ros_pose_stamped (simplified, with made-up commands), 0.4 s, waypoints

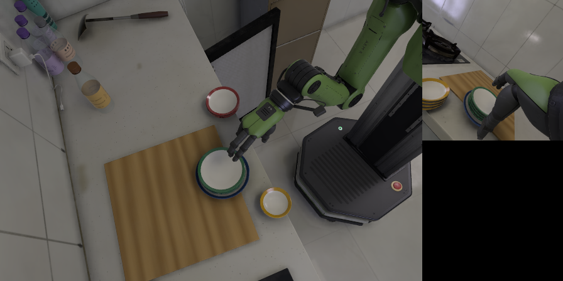R 530 -129 525, 39 3 -92, 92 6 40, 96, tips 15 -11 123, 24 104 125, 7 105 125, -10 40 66. Base. Camera 714 123 1254, -14 -41 -90, -84 53 -11
pose: {position: {x: 0.5296, y: -0.1289, z: 0.5254}, orientation: {x: 0.670, y: 0.714, z: 0.147, w: 0.138}}
gripper: {position: 0.0960}
thumb: {thumb_x: 0.0151, thumb_y: -0.0114, thumb_z: 0.1231}
index: {index_x: 0.0237, index_y: 0.1043, index_z: 0.1247}
middle: {middle_x: 0.0067, middle_y: 0.1046, middle_z: 0.1251}
ring: {ring_x: -0.0097, ring_y: 0.0400, ring_z: 0.0659}
base: {forward: 0.0000, left: 0.0000, turn_left: 0.000}

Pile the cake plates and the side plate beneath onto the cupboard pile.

pose: {position: {x: 0.5242, y: -0.1350, z: 0.5219}, orientation: {x: 0.660, y: 0.672, z: 0.239, w: 0.235}}
gripper: {position: 0.0657}
thumb: {thumb_x: 0.0151, thumb_y: 0.0046, thumb_z: 0.1248}
index: {index_x: 0.0237, index_y: 0.0823, index_z: 0.1253}
middle: {middle_x: 0.0066, middle_y: 0.0833, middle_z: 0.1251}
ring: {ring_x: -0.0097, ring_y: 0.0400, ring_z: 0.0658}
base: {forward: 0.0000, left: 0.0000, turn_left: -0.001}
